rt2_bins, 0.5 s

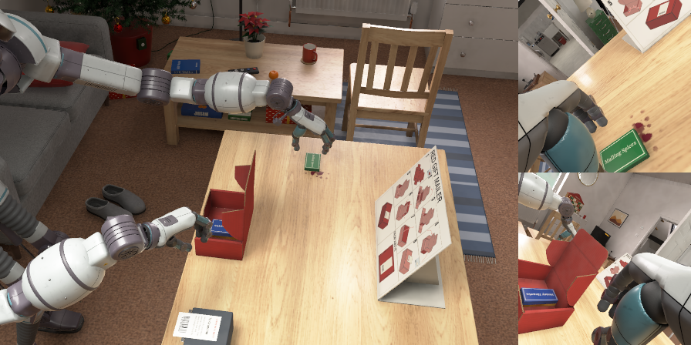R 727 -248 993, 30 30 -91, 63 65 42, 24, tips 22 36 153, 30 80 154, 6 81 154. L 1007 394 848, 2 13 -99, -100 -1 -2, 79, tips 21 -8 153, 30 -107 155, 5 -108 154. Base. Camera 1028 -1320 2161, -9 76 -64, 99 13 2

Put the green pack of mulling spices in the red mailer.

0 128 128 128 128 128 128 203 128 128 128 128 128 128 128 128 128 135 129 108 128 128 128 86 128 128 128 128 128 128 128 128 128 128 128 128
